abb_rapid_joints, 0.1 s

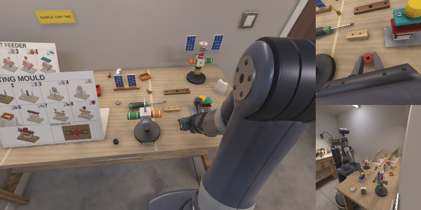R joints 12 20 128 113 18 47, 452 -18 925, 65 15 -74, 23 -97 0, 28. Torso joints 484. Base. Head -5 47. Camera 20 146 1510, 68 -6 -73, -9 -100 0
MoveAbsJ [11.9,20.3,127.6,113.0,17.9,46.7], vmax, fine, tool0;
g_MoveTo 28.3;
Set_torso [484.5];
Set_base [0.0,0.0,0.0];
Set_head [-5.0,47.0];

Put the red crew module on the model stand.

MoveAbsJ [11.8,19.0,127.3,108.4,17.2,51.6], vmax, fine, tool0;
g_MoveTo 0.1;
Set_base [0.0,-0.1,0.0];
Set_head [-4.9,47.0];
